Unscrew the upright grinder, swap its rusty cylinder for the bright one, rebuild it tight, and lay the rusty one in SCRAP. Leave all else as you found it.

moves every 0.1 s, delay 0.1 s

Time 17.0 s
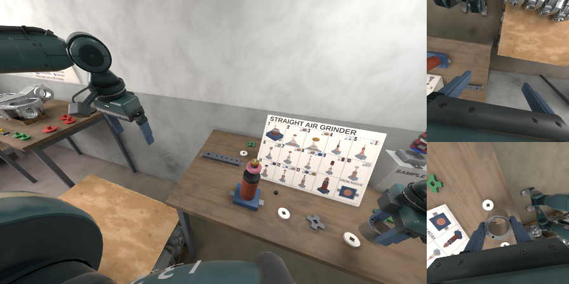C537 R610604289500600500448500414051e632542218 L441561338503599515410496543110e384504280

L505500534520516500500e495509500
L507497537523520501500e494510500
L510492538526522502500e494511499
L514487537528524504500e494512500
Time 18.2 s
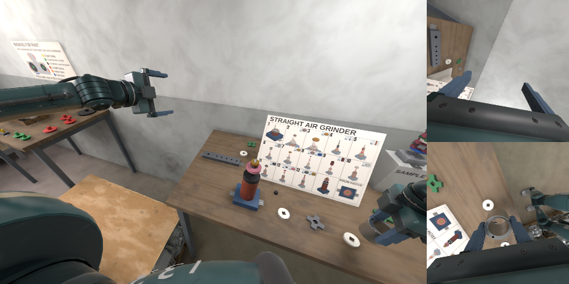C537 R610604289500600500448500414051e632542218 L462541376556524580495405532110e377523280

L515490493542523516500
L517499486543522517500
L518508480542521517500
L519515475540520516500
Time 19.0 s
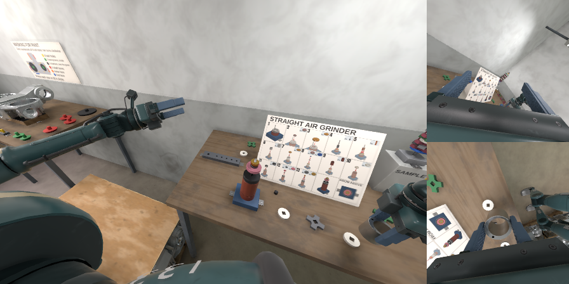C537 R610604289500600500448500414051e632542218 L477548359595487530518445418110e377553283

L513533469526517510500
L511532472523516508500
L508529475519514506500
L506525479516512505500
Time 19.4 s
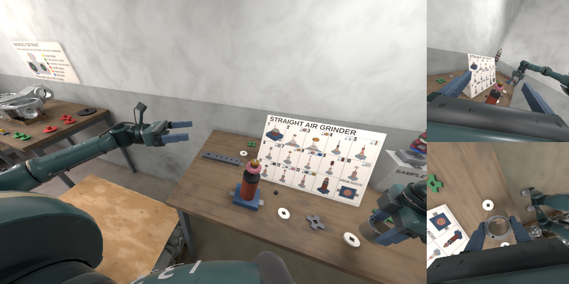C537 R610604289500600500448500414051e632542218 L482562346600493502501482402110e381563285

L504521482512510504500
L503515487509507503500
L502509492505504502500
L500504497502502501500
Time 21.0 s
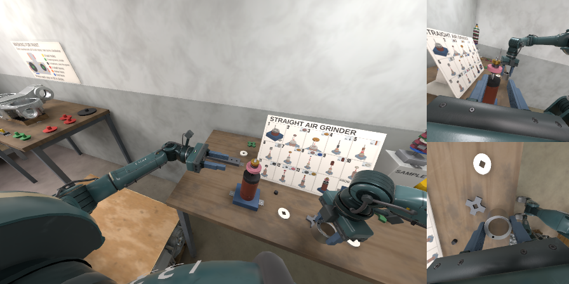C537 R583621295501600499498499400051e629549236 L514590337595499469469500405037e407587299

R492512502500479501500e496503509 L530519498500505500500
R498506501501470500500e500498502 L516510499
R500501500500460500500e500496502 L505503499
R500498500500456501500
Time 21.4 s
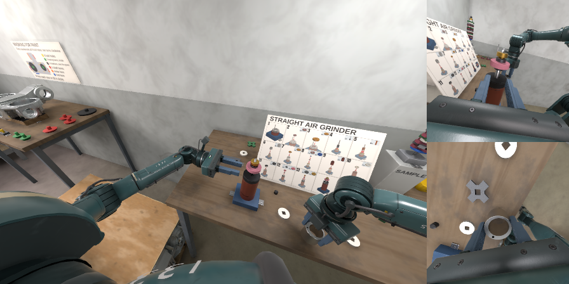C537 R580626296500600500538500407051e626551241 L525596336593500464464500407033e420592303

R500498500500455501500
R500499499500454500500
R500499500500454500500e500494502 L499500500
R500499500500454500500
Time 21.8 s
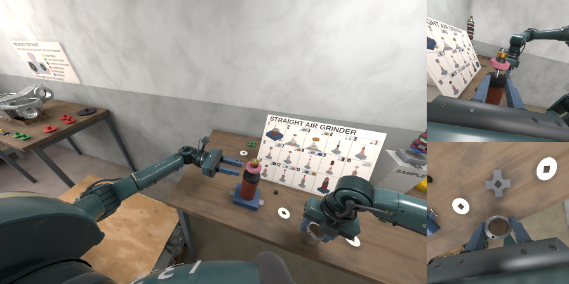C537 R580626296500600499588500452051e627550242 L525596336593500464464500407033e420592303

R500499500500454500500
R500499500500454501500
R500500501500457501500
R500505500500474500500
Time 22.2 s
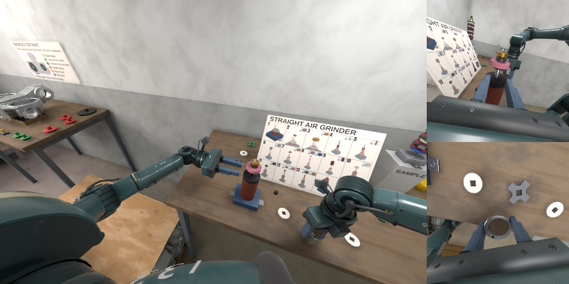C537 R580626296500600499598500518051e626549242 L525597336593500464464500407033e420592303

R499511500500490500500
R500511499
R500508499e499501502
R500506500e499501502
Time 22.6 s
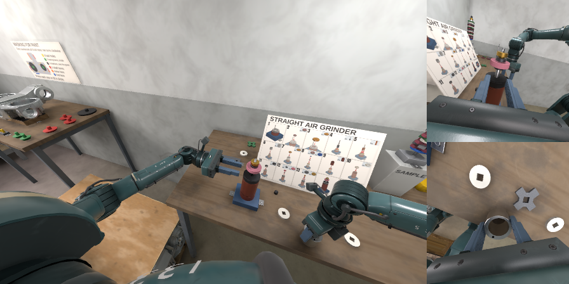C537 R580630296500600499594500534051e626550243 L525597336593500464464500407033e420592303

R500505501e499501502
R500503500
hold
hold
R500502500
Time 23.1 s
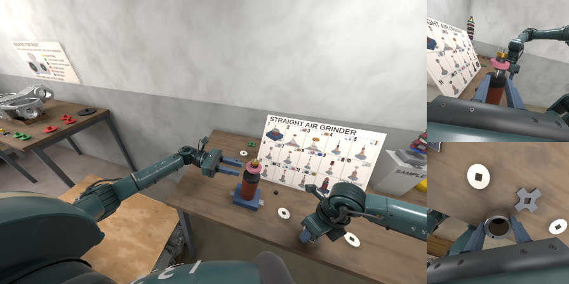C537 R580632296500600500594500533052e626550244 L525597336593500464464500407033e420592303

R500504500
R500505500
hold
hold
R500506500499499500519
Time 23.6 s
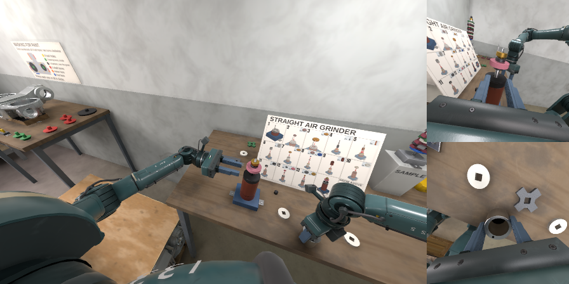C537 R580632296501600500594499533052e626550244 L525597336593500464464500407033e420592303

hold
R500504500
hold
hold
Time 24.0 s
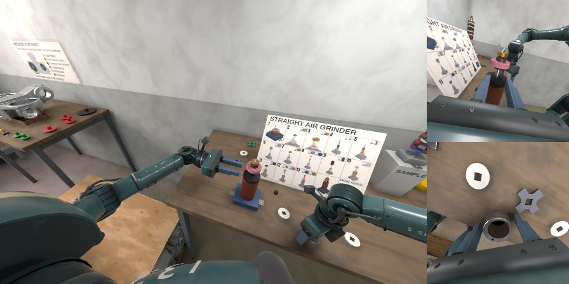C537 R580634296501600499594500534071e625551244 L525597336593500464464500407033e420592303

hold
R500494500500505500500
R500483500500513500500
R496472503501518500471 L500500500
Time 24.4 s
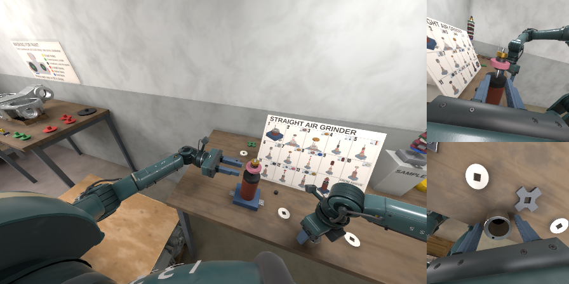C537 R580632296501600499596500529071e626551244 L525597336593500464464500407033e420592303

R489463509500519500500
R482458515500519500500
R478458518500519500500e489483524
R476460519500519500500
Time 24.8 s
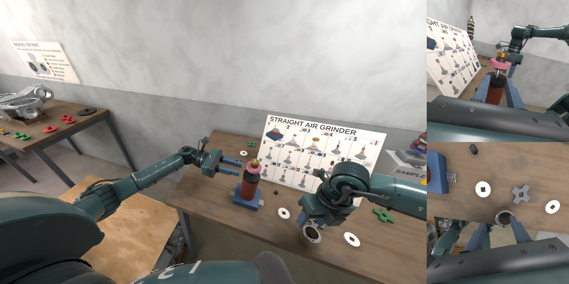C537 R574615301500600500600500500047e625546246 L525597336593500464464500407033e420592303

R475459520500519500500
R476460520500519500500
R476461520500520500500
R475460520500520500500
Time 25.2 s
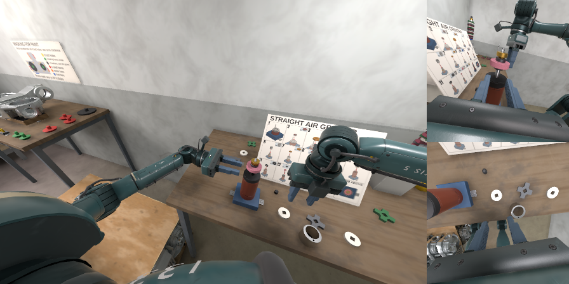C537 R564597309500600500596500472042e619538257 L525596336593500464464500407033e420592303

R475460520500519500500
R475461521500519500500
R473463522500519500500
R470472524500519500500
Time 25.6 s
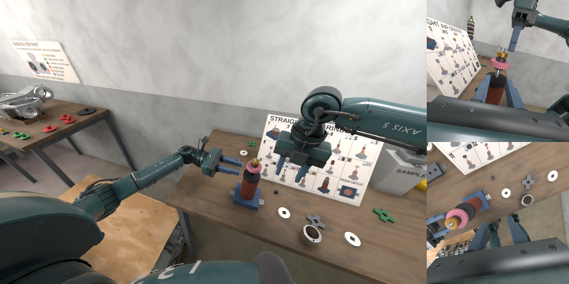C537 R553580318500600500584500445042e610530268 L525596336593500464464500407033e420592303

R465484528500519500500
R466496527500519500500
R473504522500519500500
R484507514501525500500
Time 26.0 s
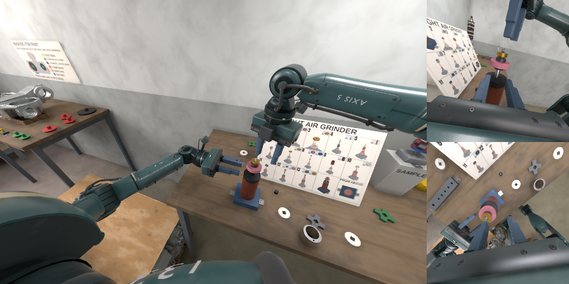C537 R539574329500600499564499424042e595525278 L525596336593500464464500407033e420592303

R494504506501536500500
R499501501501543499500
R501500500500546499500
R500500500500545500500e500492499
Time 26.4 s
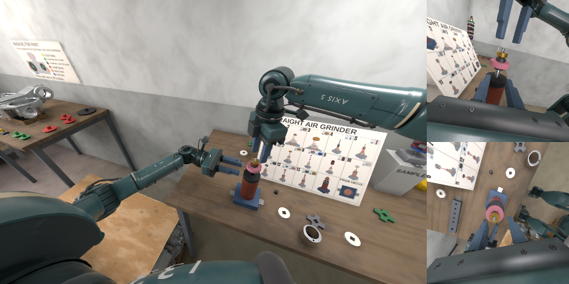C537 R536575332501600500515500401042e590524281 L525596336593500464464500407033e420592303

R500500500501545500500
R500500499500535500500
R500501499500517500500
R500500500500505500500
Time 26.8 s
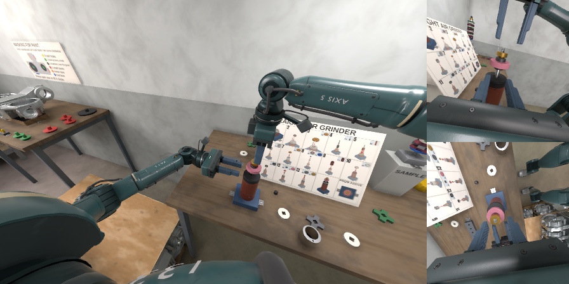C537 R536576332500600500460500408042e590523281 L525597336593500464464500407033e420592303

hold
hold
hold
R499512505 L508499498
R498523509 L518498495
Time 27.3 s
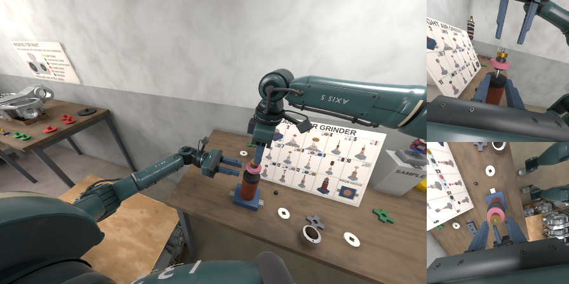C537 R536576332500600500458500409042e590522281 L525597336593500464464500407033e420592303

R499524506 L524499492
R499518502 L525499491
R500509500 L520500492
L514500495
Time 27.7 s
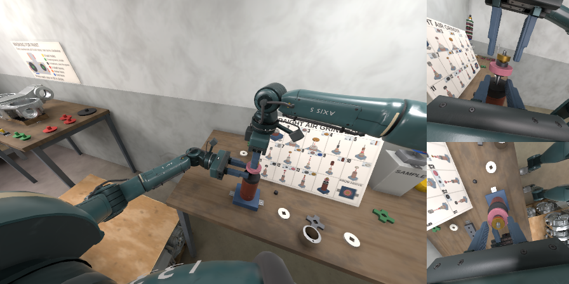C537 R535585334500600500458500409042e589527282 L534596333593500464464500407033e425593304

R500500500
hold
L500500500
R500500500500500500460 L500500500500500500467
